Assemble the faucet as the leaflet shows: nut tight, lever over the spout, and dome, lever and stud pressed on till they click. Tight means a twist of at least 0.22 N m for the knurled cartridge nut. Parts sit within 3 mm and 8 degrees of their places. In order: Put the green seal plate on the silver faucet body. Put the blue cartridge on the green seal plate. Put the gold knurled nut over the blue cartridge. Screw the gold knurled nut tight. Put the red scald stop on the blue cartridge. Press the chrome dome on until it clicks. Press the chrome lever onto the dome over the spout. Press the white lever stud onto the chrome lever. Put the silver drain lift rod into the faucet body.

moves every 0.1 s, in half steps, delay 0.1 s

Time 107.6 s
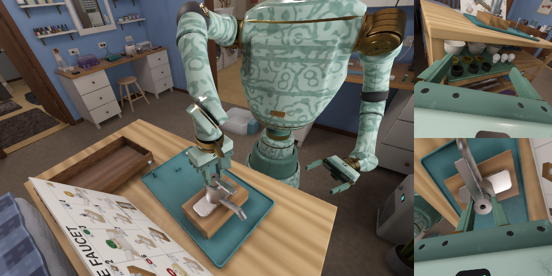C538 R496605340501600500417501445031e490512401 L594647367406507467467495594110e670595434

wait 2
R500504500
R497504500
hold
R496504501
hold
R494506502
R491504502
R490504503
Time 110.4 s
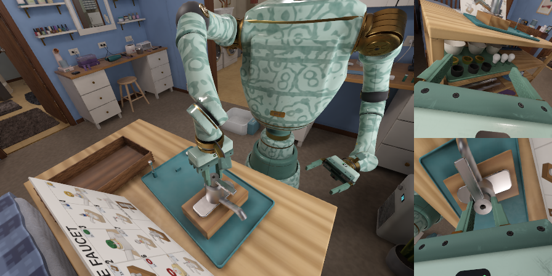C538 R496606340500600500417500444031e489512401 L594647367406507467467495594110e670595434

hold
hold
R500500500
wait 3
R500500500500500500512
hold
hold
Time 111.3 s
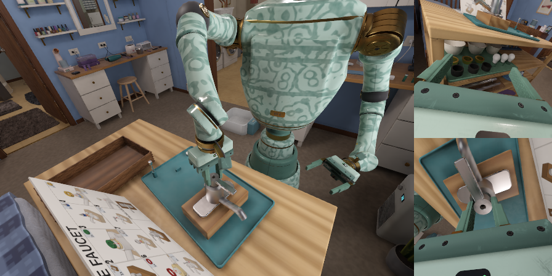C538 R496606340500600500417500444040e489512401 L594647367406507467467495594110e670595434

hold
hold
R498482501
R498460501500498500500e503472508
R496450511498478504500e487464520
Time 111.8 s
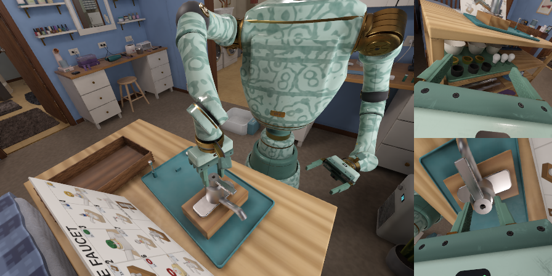C538 R496604340500600500417500444043e489511401 L594647367406507467467495594110e670595434

R493450523495454506500e458468537
R487466530492440506500e437486546
R486490531492432509497e439502542
R486508531493430510500
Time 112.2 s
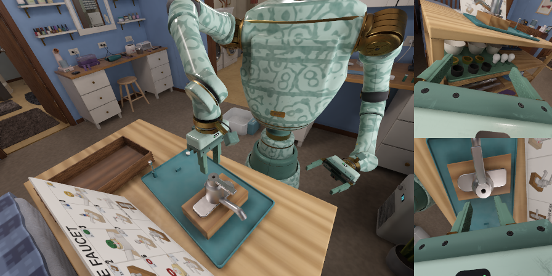C538 R494595344497600495438495422043e481505408 L594647367406507467467495594110e670595434

R489514531494432512500
R490514533495432514500e459514532
R487514533495432516500e451526538
R486516531495432516500e451536538
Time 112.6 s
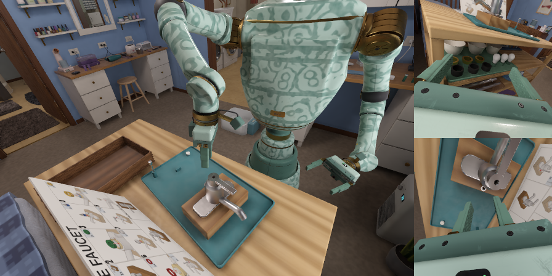C538 R491597351492599487488486402040e471507416 L594647367406507467467495594110e670595434

R487516533498432517500e460528536
R487514533497434520500
R487514533499434521500
R487514533500434523500e468528534 Le500498500
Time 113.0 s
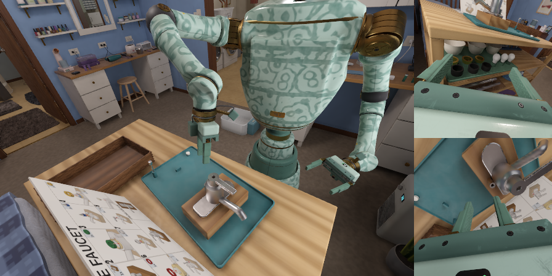C538 R488600358488597479541485410040e462513424 L594647367406507467467495594110e671595434

R487514533500434523500e470534536
R485516534501434524500
R487516533501436527497
R487514533502436529500
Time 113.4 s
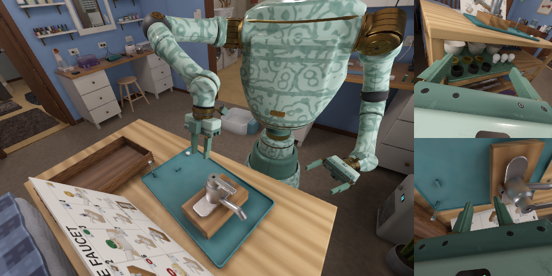C538 R485604365484594471582497443040e456518432 L594647367406507467467495594110e670595434

R487514533505436529497e476530538
R487516533506436531500
R487514533504438532500e482528536
R489512531504438532500e483528541
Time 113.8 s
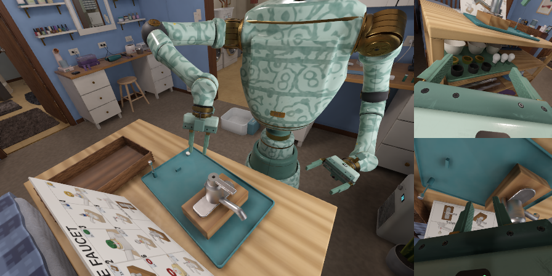C538 R482607372479591464598518490037e451523439 L594647367406507467467495594110e671595434

R487514533505438534500e486534541
R487514533505440536500e488532540
R487514533506442538500e487532543
R486514531508442540500e490528540
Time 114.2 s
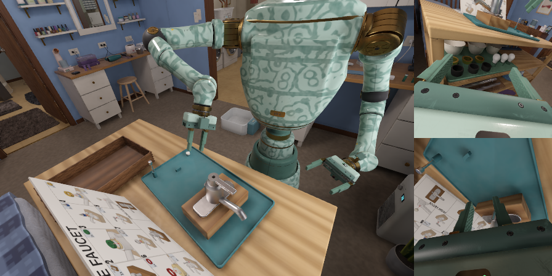C538 R480610379475586456583542536037e448530449 L594647367406507467467495594110e670595434

R487514533509442538500e493528543
R487514533510442540500e494528548
R487514533510444543497e495528546
R487514533510446543500e498528547
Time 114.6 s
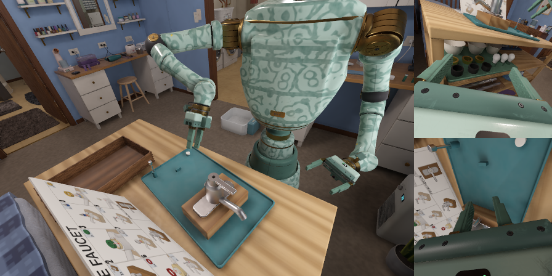C538 R477613386471582450543558569037e446536459 L594647367406507467467495594110e670595434

R487512533511446544500e499524548
R487512533511448544500e501520547
R487514533512450546500e502520546
R487514533514448547500e505520546
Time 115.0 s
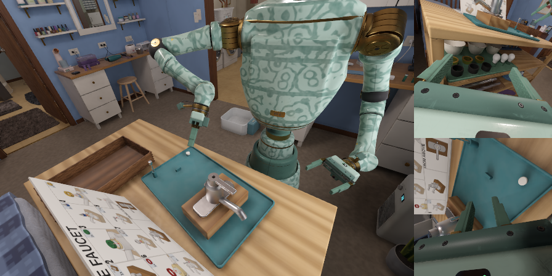C538 R474616393467576444491557582034e446542469 L594647367406507467467495594110e670595434

R487512533514450547500e505514546
R487512533513452550500e507514542
R487512533513452550500e509510541
R486518531515454549500e508508534
